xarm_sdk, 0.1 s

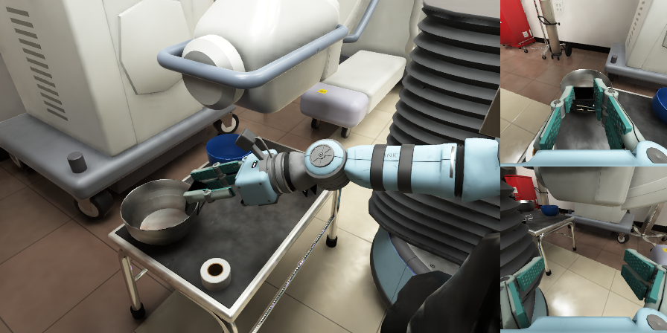R 246 -272 375, 84 46 -28, 49 -87 3, 120. L 494 434 431, 87 31 -39, 34 -94 2, 33. Camera 155 749 809, 48 -65 -59, -81 -58 -1
right.set_servo_cartesian([246.2, -271.8, 375.3, 173.6, -73.9, 35.5])
right.set_gripper_position(850)
left.set_servo_cartesian([494.3, 434.0, 430.9, 177.0, -66.9, 22.8])
left.set_gripper_position(234)

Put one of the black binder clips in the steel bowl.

right.set_servo_cartesian([246.4, -271.7, 375.2, 173.6, -73.9, 35.5])
left.set_servo_cartesian([520.5, 448.2, 429.8, 175.4, -64.1, 29.8])
left.set_gripper_position(177)
